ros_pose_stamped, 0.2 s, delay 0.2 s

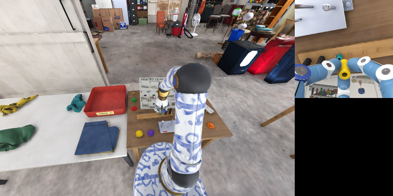R 464 -12 138, 1 0 -100, 65 76 0, 10, tips 0 -13 146, 12 7 146, -11 6 147. Base. Camera 19 142 779, 67 -8 -73, -11 -99 0
pose: {position: {x: 0.4638, y: -0.0116, z: 0.1384}, orientation: {x: 0.344, y: 0.939, z: 0.001, w: 0.004}}
gripper: {position: 0.0099}
thumb: {thumb_x: 0.0000, thumb_y: -0.0126, thumb_z: 0.1461}
index: {index_x: 0.0120, index_y: 0.0073, index_z: 0.1465}
middle: {middle_x: -0.0107, middle_y: 0.0061, middle_z: 0.1466}
base: {forward: 0.0000, left: 0.0000, turn_left: 0.000}

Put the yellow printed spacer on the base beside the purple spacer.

pose: {position: {x: 0.3989, y: -0.0987, z: 0.1390}, orientation: {x: 0.298, y: 0.955, z: -0.003, w: 0.001}}
gripper: {position: 0.0000}
thumb: {thumb_x: 0.0000, thumb_y: -0.0048, thumb_z: 0.1422}
index: {index_x: 0.0017, index_y: 0.0010, index_z: 0.1406}
middle: {middle_x: 0.0003, middle_y: 0.0000, middle_z: 0.1405}
base: {forward: 0.0002, left: -0.0001, turn_left: 0.000}
